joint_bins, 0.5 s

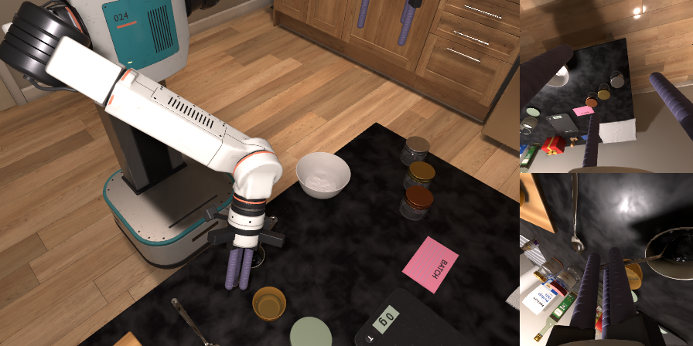R joints 117 13 37 75 -59 -79 18, 769 -232 69, 27 -47 -84, -78 42 -48, 16. L joints 157 14 -4 78 16 -93 21, 631 385 340, 0 0 -100, 0 100 0, 116. Torso joints 614. Camera 1046 -423 759, -49 46 -74, 68 73 0

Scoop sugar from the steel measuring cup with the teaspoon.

136 130 122 147 105 144 140 21 128 128 128 128 128 128 128 255 128
